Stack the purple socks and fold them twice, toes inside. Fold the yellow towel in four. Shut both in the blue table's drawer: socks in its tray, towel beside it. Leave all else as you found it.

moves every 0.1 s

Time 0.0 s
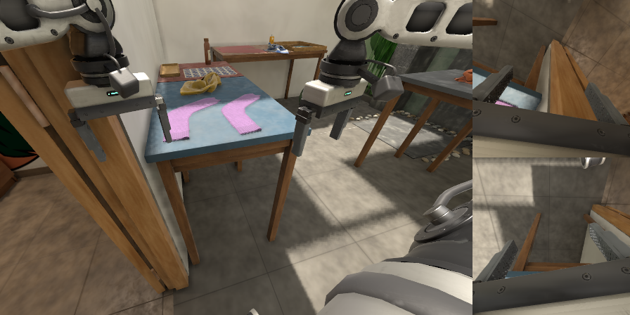C538 R548554329500600500414500449110e610504293 L456552323500600500414500449110e419507262 E469538

hold
R500499500 L500499500
R500495500e500495500 L500495500e500495500
R500489500e500489500 L500489500e500489500
R500484500e500483500 L500484500e500483500
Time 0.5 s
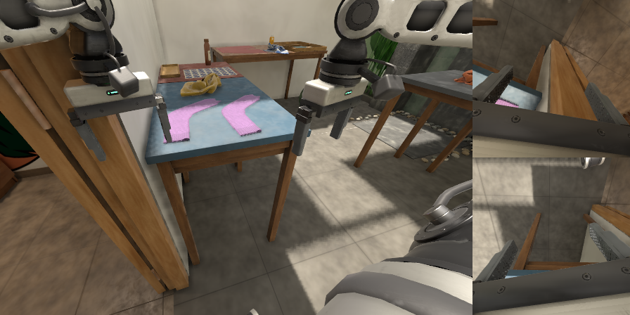C538 R548554329500600500414500449110e610504293 L456551323500600500414500449110e419507262 E469538

R500480500e500480500 L500480500e500480500
R500476500e500477500 L500476500e501478500
R500473500e499476499 L500473500e501477500
R500476500e499477500 L500476500e501478500
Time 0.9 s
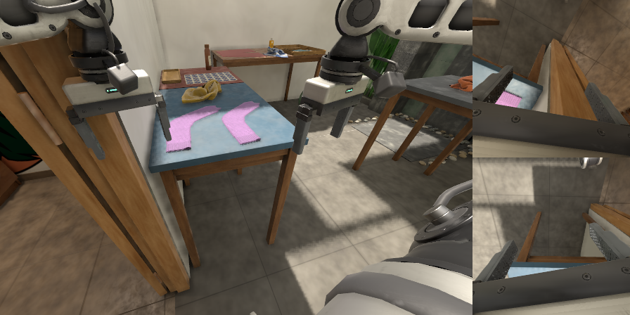C538 R548552329500600500414500449110e610503293 L456550323500600500414500449110e419506262 E469538

R500479500e500479500 L500479500e500479500
R500480500e500480500 L500480500e500479500
R500481500e500481500 L500481500e500480500
R500480500e500480500 L500480500e500480500
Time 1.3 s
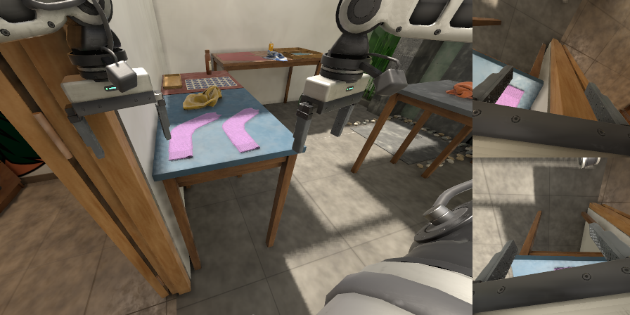C538 R548552329500600500414500449110e610503293 L456550323500600500414500449110e419506262 E469538

R500481500e500480500 L500481500e500480500
R500481500e500481500 L500481500e500481500
R500482500e500482500 L500482500e500482500
R500482500e500482500 L500482500e500482500
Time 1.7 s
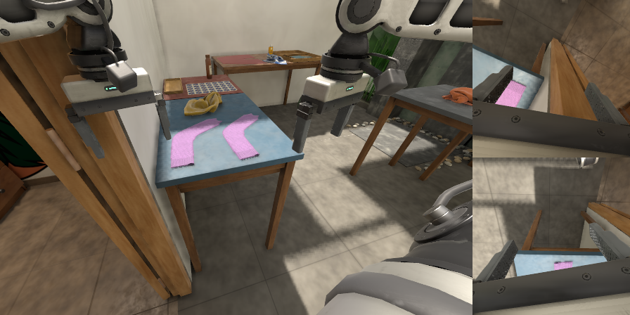C538 R548552329500600500414500449110e610503293 L456550323500600500414500449110e419506262 E469538

R500482500e500482500 L500482500e500482500
R500483500e500482500 L500482500e499482500
R500482500e500481500 L500481500e499481500
R500480500e500480500 L500480500e500480500
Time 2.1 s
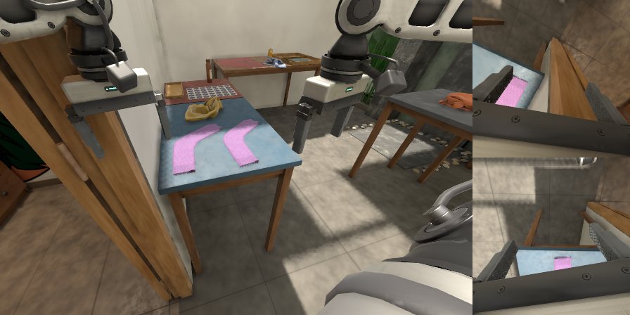C538 R548552329500600500414500449110e610503293 L456550323500600500414500449110e419506262 E469538

R500480500e500480500 L500480500e500480500
R500480500e500480500 L500481500e500480500
R500480500e500480500 L500481500e500480500
R500480500e500480500 L500480500e500480500
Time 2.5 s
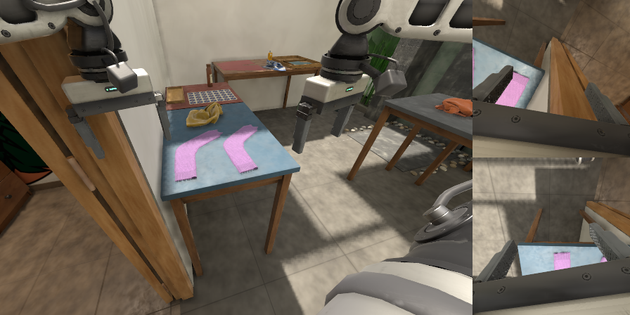C538 R548552329500600500414500449110e610503293 L456550323500600500414500449110e419506262 E469538

R500482500e500481500 L500481500e499481500
R500486500e501483501 L500485500e499483500
R500491500e501488501 L500491500e498488500
hold
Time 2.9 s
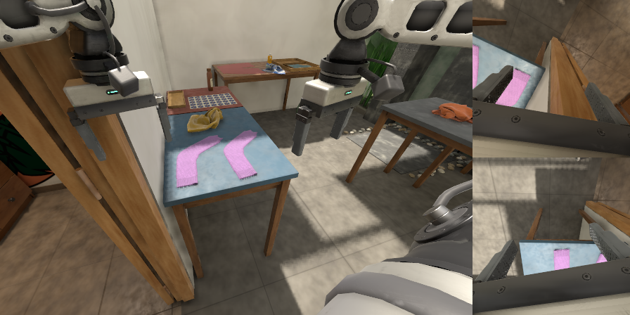C538 R548554329500600500414500449110e610504293 L456551323500600500414500449110e419507262 E469538

hold
hold
hold
hold
R500499500 B499500500
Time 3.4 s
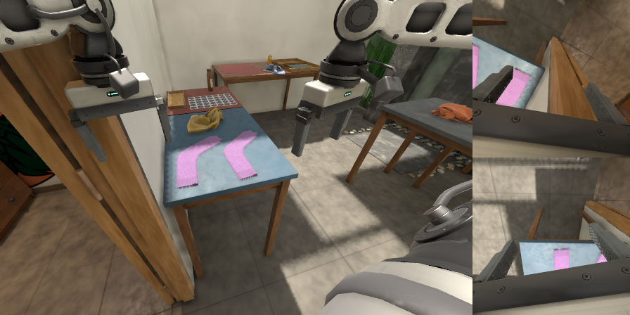C538 R548554329500600500414500449110e610504293 L456552323500600500414500449110e419507262 E469538

B491500500
B479500500
B471500500
B475500500
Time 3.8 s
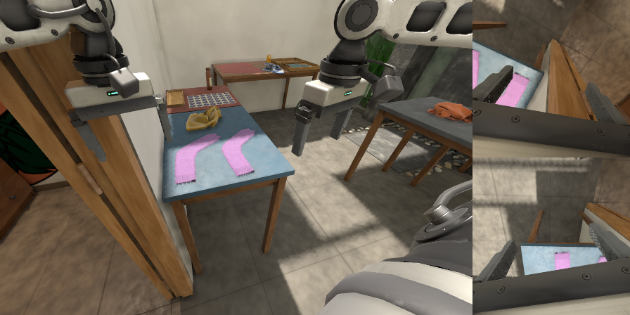C538 R548554329500600500414500449110e610504293 L456552323500600500414500449110e419507262 E469538

B489500499
B499500495
B502500487
B501500479
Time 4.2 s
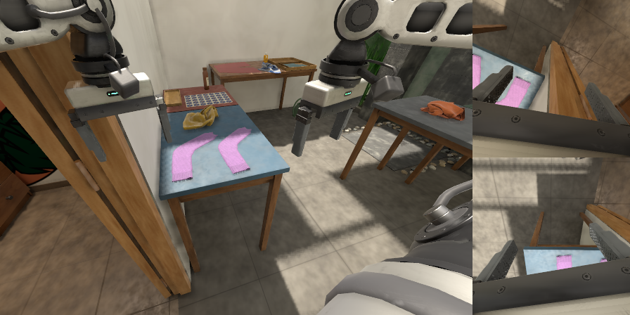C538 R548554329500600500414500449110e611504293 L456552323500600500414500449110e419507261 E469538

R502499498 B501500470
B500500463
B500500456
L501500500 B500500449
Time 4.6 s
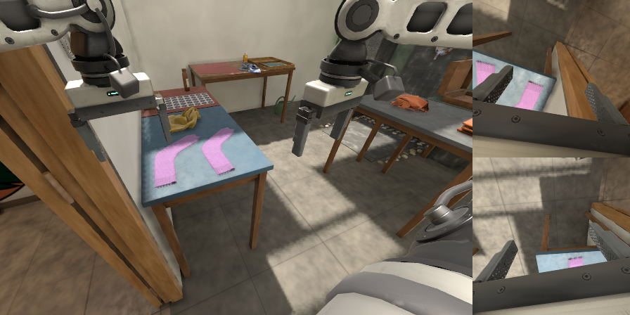C538 R548554329500600500414500449110e611504293 L456552323500600500414500449110e419507262 E469538

B500500442
R501500500 L501500501 B500500437
B500500432
B500500428
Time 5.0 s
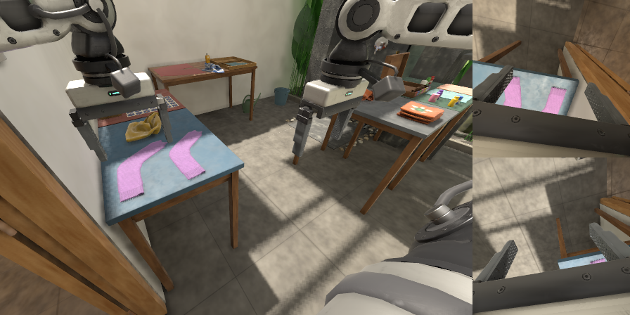C538 R548554329500600500414500449110e611504293 L456552323500600500414500449110e419507262 E469538

B500500424
B500500421
B500500418
B500500417
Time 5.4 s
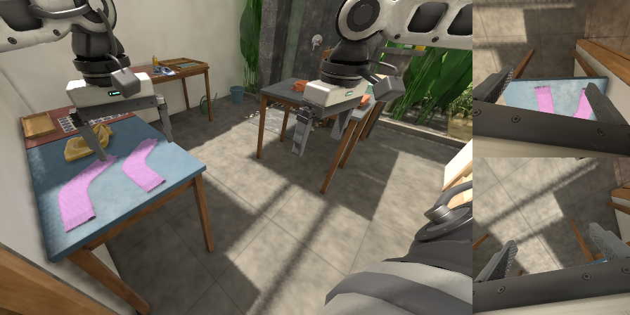C538 R548554329500600500414500449110e611504293 L456552323500600500414500449110e419507262 E469538

B500500416
B500500417
B500500418
B500500420
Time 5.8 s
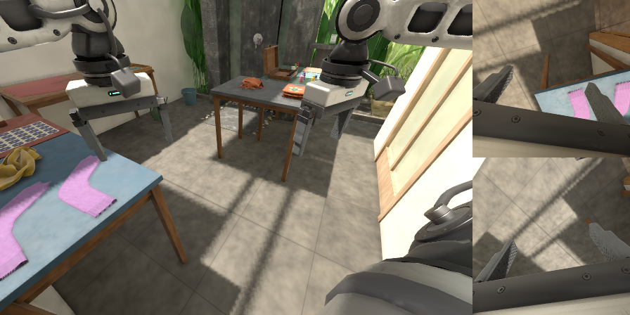C538 R548554329500600500414500449110e611504293 L456552323500600500414500449110e419507262 E469538

B500500423
B500500426
B500500430
B500500435
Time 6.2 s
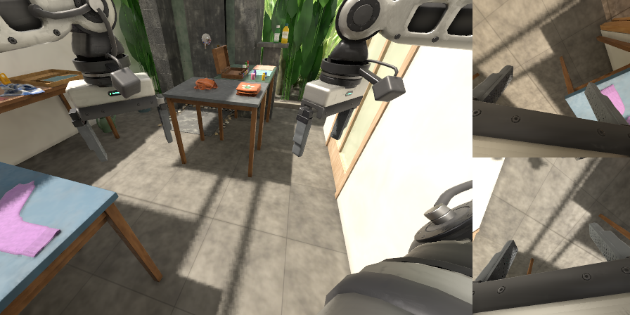C538 R548554329500600500414500449110e611504293 L456552323500600500414500449110e419507262 E469538

B500500441
B500500448
B500500454
B500500461
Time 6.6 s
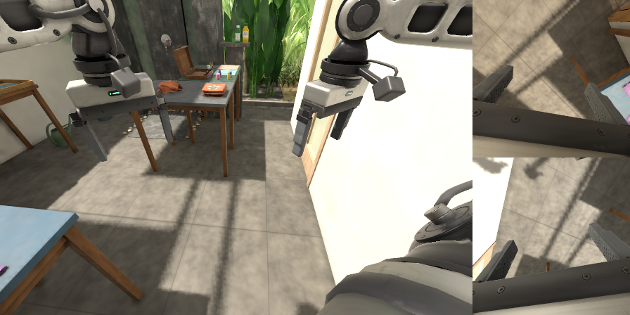C538 R548554329500600500414500449110e611504293 L456552323500600500414500449110e419507262 E469538

R499500500 B500500468
L499500499 B500500476
B500500484
B500500493
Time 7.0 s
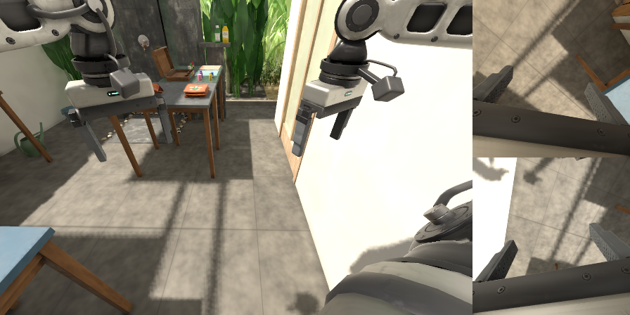C538 R548554329500600500414500449110e610504293 L456552323500600500414500449110e419507262 E469538

L499500500 B501500498
R499500501 B505500500
B511500501
B516500501
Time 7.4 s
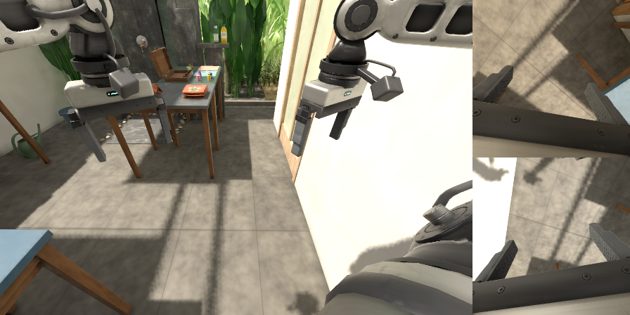C538 R548554329500600500414500449110e610504293 L456551323500600500414500449110e418507262 E469538

B521500500
R500500500 B525500500
B530500500
B535500500
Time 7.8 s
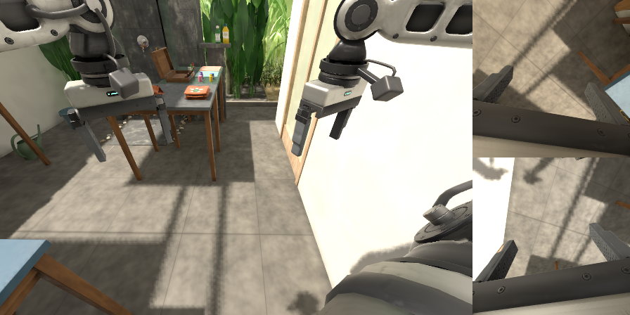C538 R548554329500600500414500449110e609504295 L456551323500600500414500449110e417507264 E469538

B539500500
B543500500
R500500500 B547500501
B551500501
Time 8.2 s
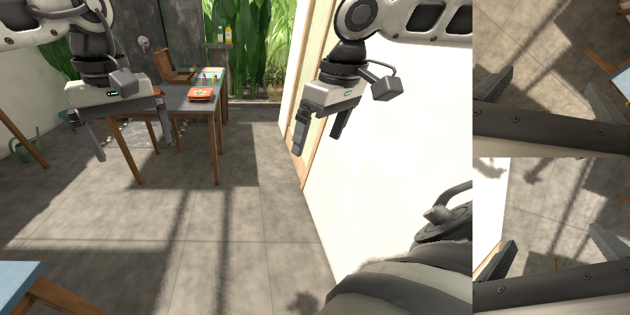C538 R548554329500600500414500449110e610504293 L456551323500600500414500449110e418507262 E469538

B555500501
B558500500
B561500500
B564500500
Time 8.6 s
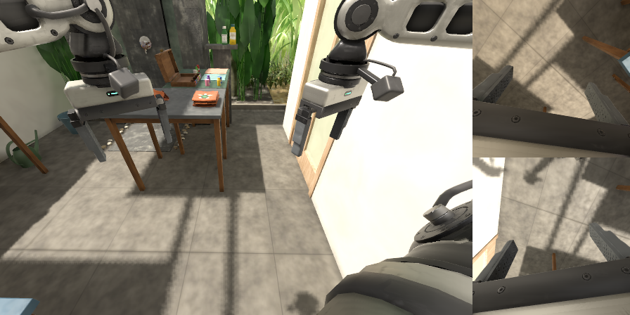C538 R548554329500600500414500449110e610504293 L456552323500600500414500449110e418507262 E469538

B567500501
B569500501
B571500501
B572500501
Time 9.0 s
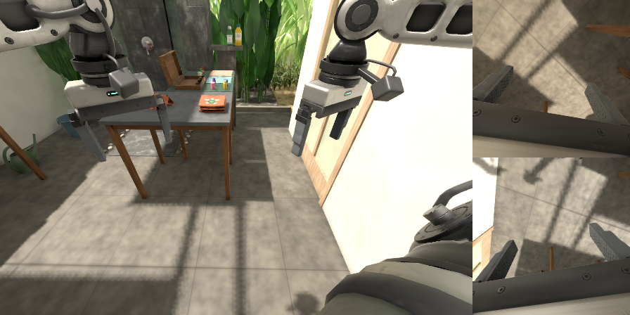C538 R548554329500600500414500449110e610504293 L456552323500600500414500449110e419507262 E469538

B573500501
B574500500
B575500500
B576500501
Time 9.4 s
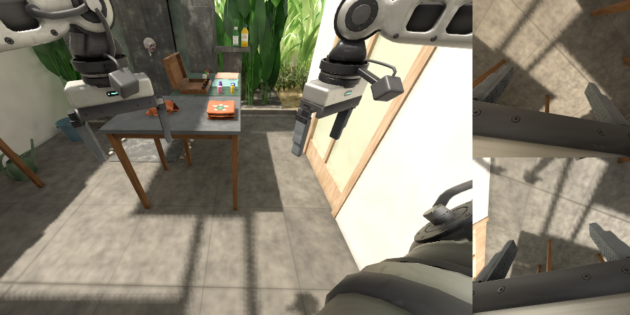C538 R548554329500600500414500449110e610504293 L456552323500600500414500449110e418507262 E469538

B575500501
B575500501
B574500501
B573500500
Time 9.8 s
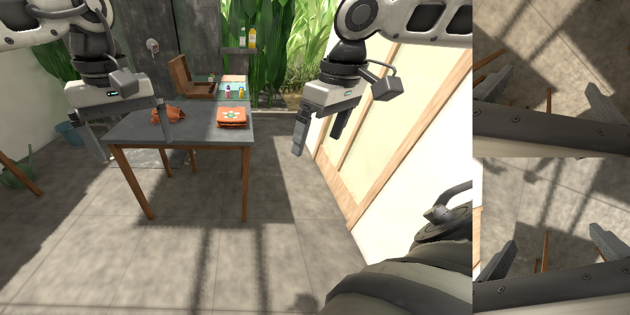C538 R548554329500600500414500449110e610504293 L456552323500600500414500449110e418507262 E469538

B571500500
B570500501
B568500501
B566500501
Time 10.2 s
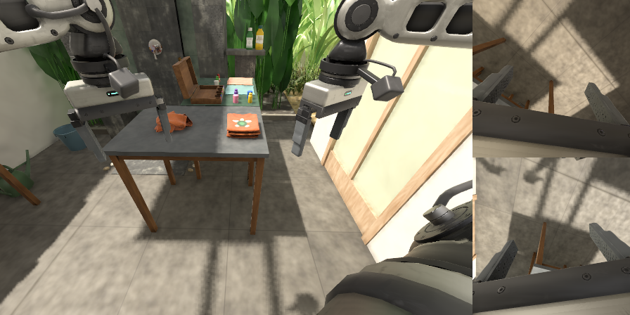C538 R548554329500600500414500449110e610504293 L456552323500600500414500449110e419507262 E469538

B563500500
B560500500
B556500501
B553500501
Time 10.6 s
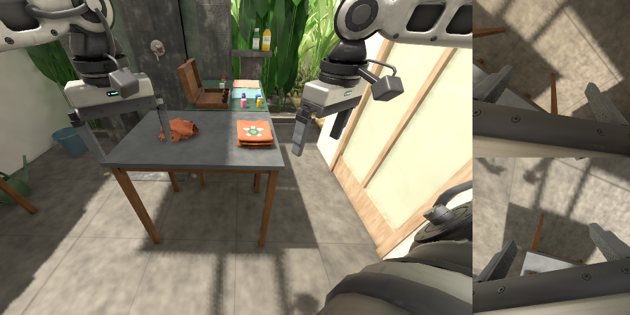C538 R548554329500600500414500449110e609504296 L456552323500600500414500449110e417507264 E469538

B550500500
B546500500
B541500501
B537500501
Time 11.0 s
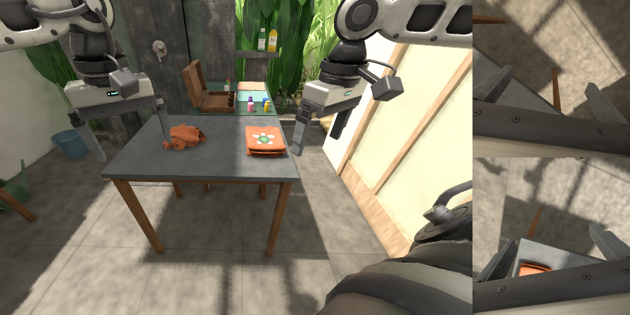C538 R548554329500600500414500449110e610504293 L456552323500600500414500449110e419507262 E469538

B533500500
B528500500
B523500500
B519500500
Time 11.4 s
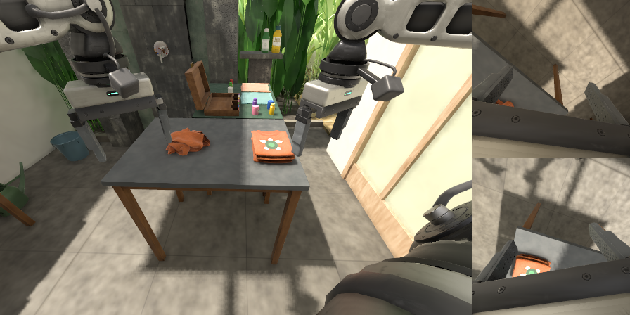C538 R548554329500600500414500449110e610504293 L456552323500600500414500449110e419507262 E469538

B514500500
B509500500
hold
B501500502
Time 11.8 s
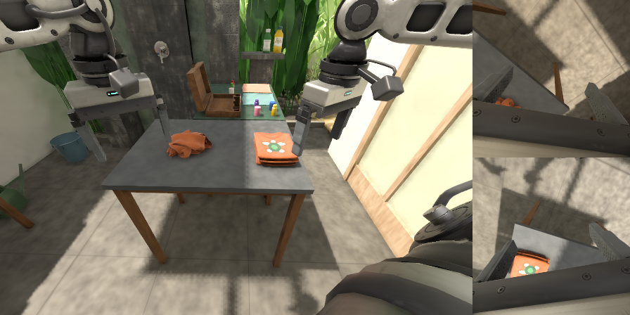C538 R548554329500600500414500449110e610504293 L456552323500600500414500449110e419507262 E469538

B502500506
B504500510
B507500515
B509500520
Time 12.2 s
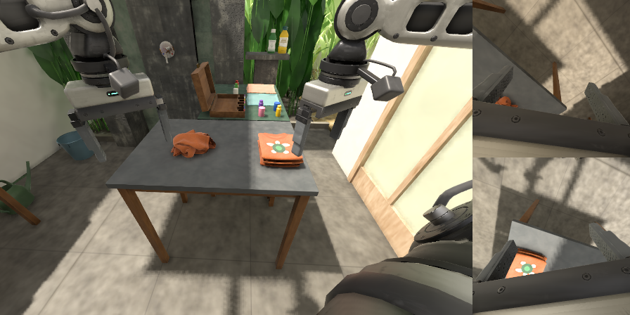C538 R548554329500600500414500449110e610504293 L456552323500600500414500449110e418507262 E469538

B511500524
L499500500 B512500528
R499500500 B514501532
B516501536
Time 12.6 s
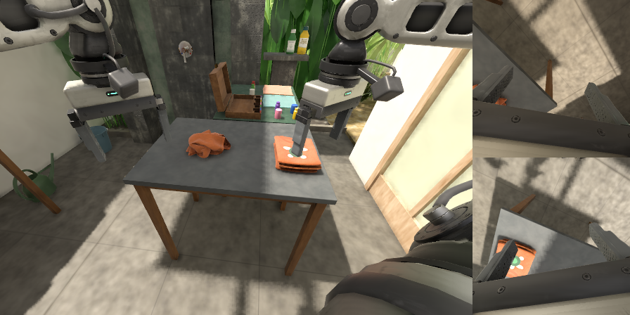C538 R548554329500600500414500449110e609504295 L455552323500600500414500449110e417507261 E469538

B518501540
B520501544
B521501548
L499500500 B523501552
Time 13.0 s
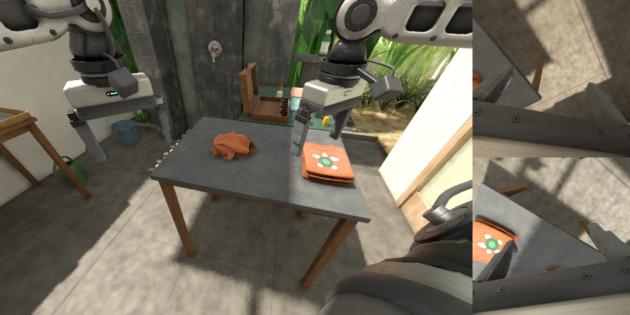C538 R548554329500600500414500449110e610504293 L455551323500600500414500449110e418507262 E469538

B524501556
R499500501 B526501559
B527501562
B528502565
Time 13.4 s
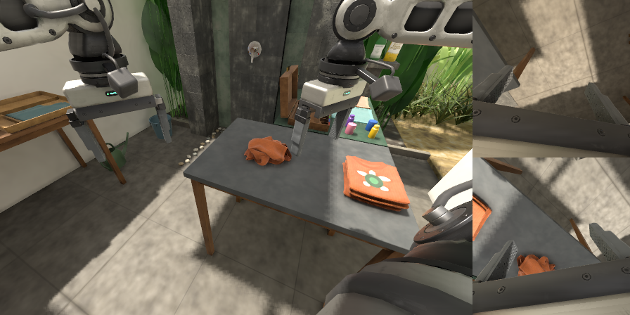C538 R548554329500600500414500449110e607503297 L455551323500600500414500449110e416507261 E469538

B530502568
B531502571
B532502574
B533503576
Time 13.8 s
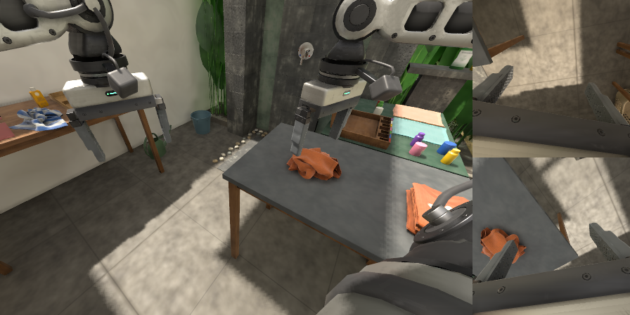C538 R548554329500600500414500449110e610503293 L455551323500600500414500449110e418507262 E469538

L499500499 B534503578
B535502580
B536502582
B536503583
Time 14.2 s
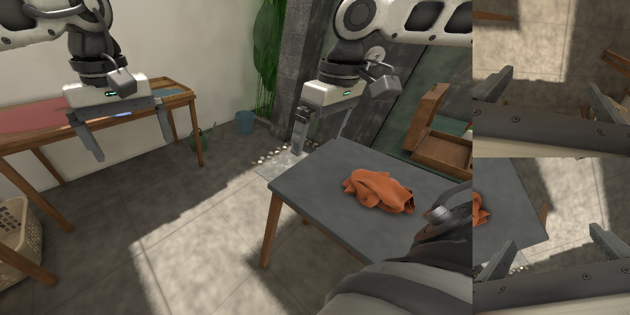C538 R548554329500600500414500449110e606503298 L455551323500600500414500449110e416507260 E469538

B537503585
B538503586
B538503586
B538503587
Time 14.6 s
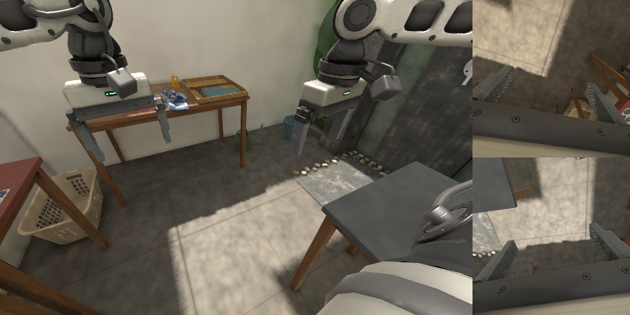C538 R548554329500600500414500449110e610503293 L455552323500600500414500449110e418507261 E469538

B538503588
B538503588
R499500500 B538503587
B538503587
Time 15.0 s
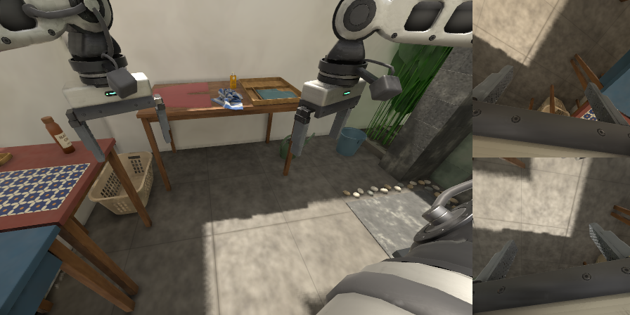C538 R548554329500600500414500449110e610503293 L455551323500600500414500449110e418507261 E469538

B538503587
B538503586
B537503585
B536503584
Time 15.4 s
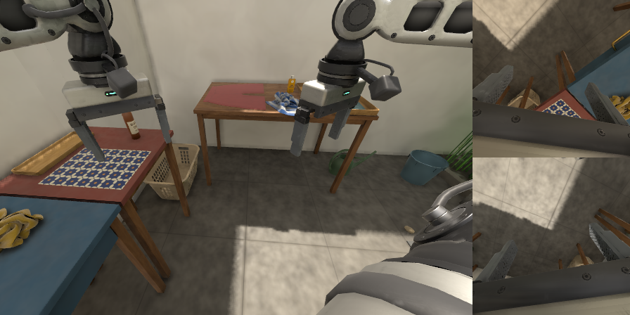C538 R548554329500600500414500449110e606503298 L455551323500600500414500449110e416507260 E469538

B536503583
B536503581
B535502579
B533502576
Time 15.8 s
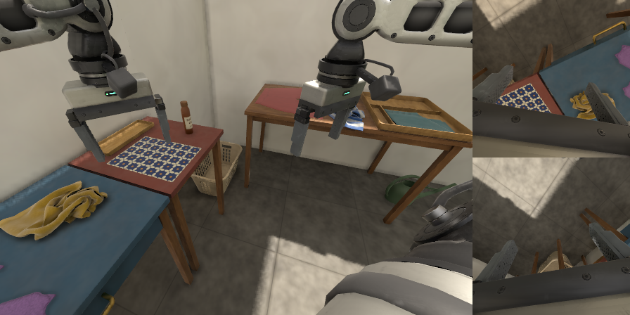C538 R548554329500600500414500449110e610503293 L455552323500600500414500449110e418507261 E469538

B532502574
B531502572
B530502570
B529502567
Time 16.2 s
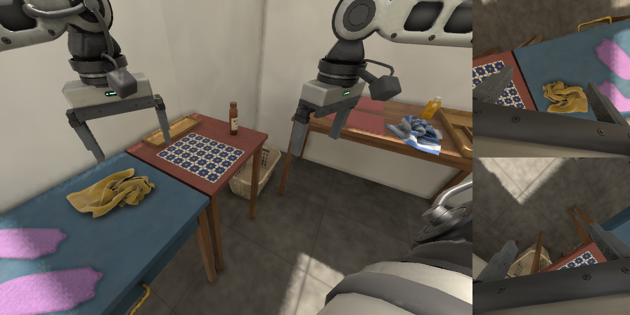C538 R548554329500600500414500449110e610503293 L455552323500600500414500449110e418507261 E469538

B528502563
B527502560
R501500500 B525501557
B523501553
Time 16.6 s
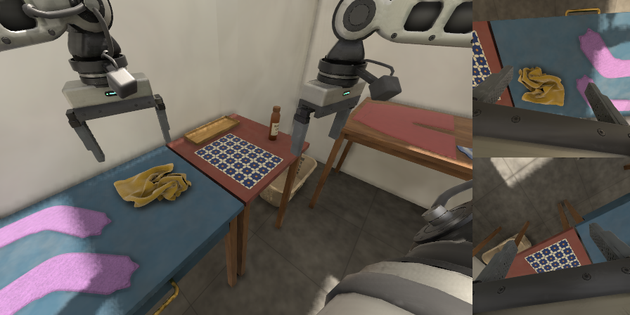C538 R548554329500600500414500449110e610503293 L455552323500600500414500449110e418507261 E469538

L501500500 B522501550
B520501546
B518501542
B516500538
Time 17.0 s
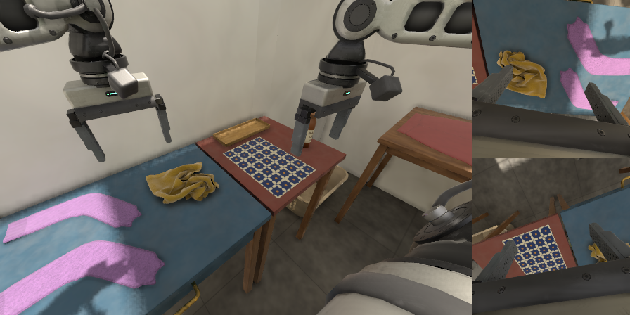C538 R548554329500600500414500449110e609503295 L455552323500600500414500449110e417507261 E469538

B515500534
R501500499 B513500530
B511500525
B509500521
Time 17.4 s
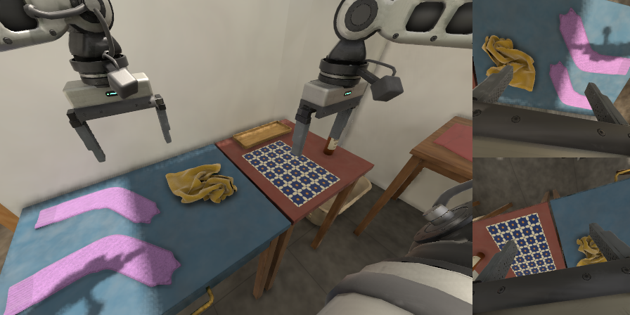C538 R548554329500600500414500449110e610504293 L455552323500600500414500449110e418507262 E469538

L501499500 B508500517
L501500501 B506500512
B503500507
B502500503
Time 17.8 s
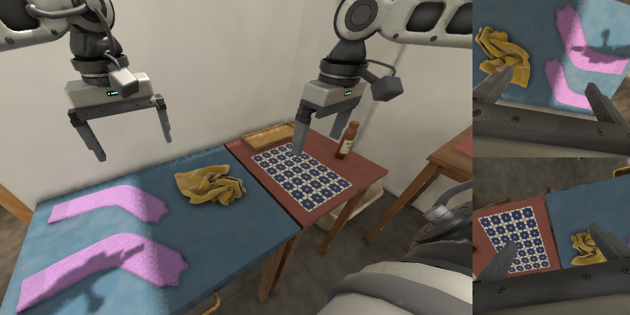C538 R548554329500600500414500449110e610504293 L456552323500600500414500449110e419507262 E469538

B509500501
L500500500 B522500500
B534500499
B536500499
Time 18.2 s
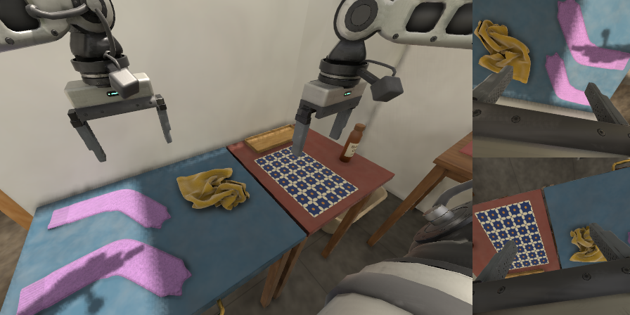C538 R548554329500600500414500449110e610504293 L456551323500600500414500449110e418507262 E469538

B526500500
hold
hold
hold
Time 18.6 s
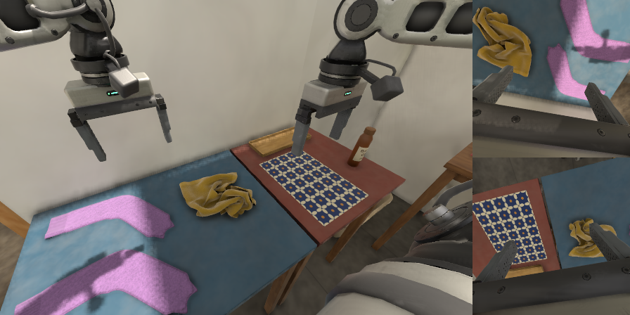C538 R548554329500600500414500449110e610504293 L456551323500600500414500449110e419507262 E469538

hold
hold
hold
hold
